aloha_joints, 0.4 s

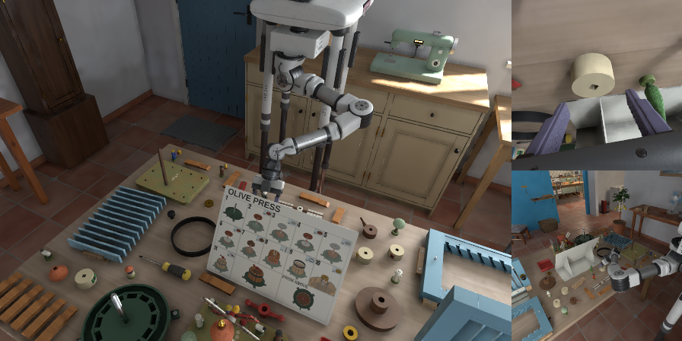R joints -76 87 107 122 134 60 113, 748 125 64, 57 7 -82, -14 99 -1, 72. Torso joints 680. Base. Camera 1531 464 972, -69 -33 -64, -44 90 2
[-1.335, 1.515, 1.863, 2.124, 2.347, 1.042, 1.967, 0.65, 0.680, 0.000, 0.000, 0.000]

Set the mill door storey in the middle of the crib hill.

[-1.325, 1.475, 1.906, 2.104, 2.413, 1.038, 1.934, 0.65, 0.680, 0.000, 0.000, 0.000]
